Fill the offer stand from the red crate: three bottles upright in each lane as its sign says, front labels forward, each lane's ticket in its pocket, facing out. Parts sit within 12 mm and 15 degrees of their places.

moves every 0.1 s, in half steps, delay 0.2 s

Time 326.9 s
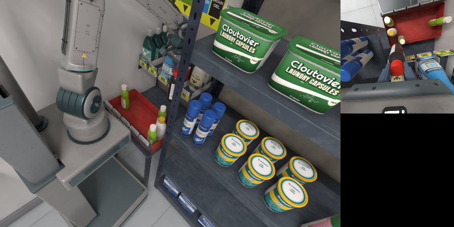C548 R532628432509599507431501573035e459528394

R496440540501392499500
R500448541501392499500
R507460542500392500500
R511470543500392500500
R516480545500394500500
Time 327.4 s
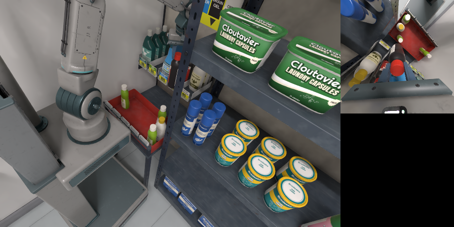C548 R531613442500599510401501487035e461527389

R520488543503400500500
R524496539503408500500
R527502536501418499500
R525508532500432500500e534528537
R524514530500448500500
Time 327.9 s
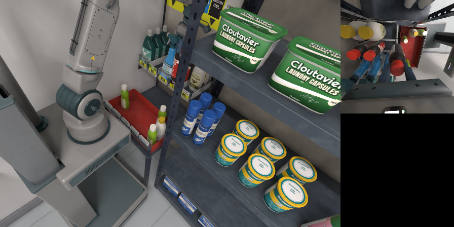C548 R536610452492600506446501416035e470532397

R521518525500470500500
R519520518
R512512508
hold
hold
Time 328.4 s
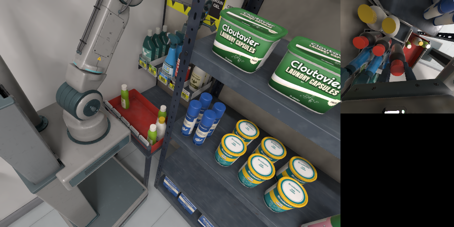C548 R541614459491600503474500403035e477539404

hold
hold
hold
R500512500
R503528500
R504542501
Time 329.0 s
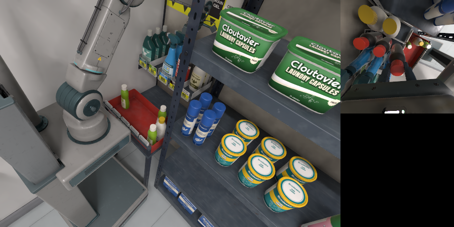C548 R541614459491600503474501403035e478539405

R506544503
R503542503
R503534503
R501526501
R500516500
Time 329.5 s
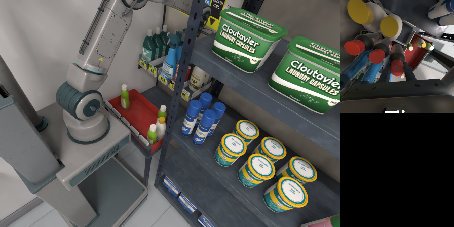C548 R542624459491600503474501403035e480542407

hold
R500504500500500500510
hold
hold
hold
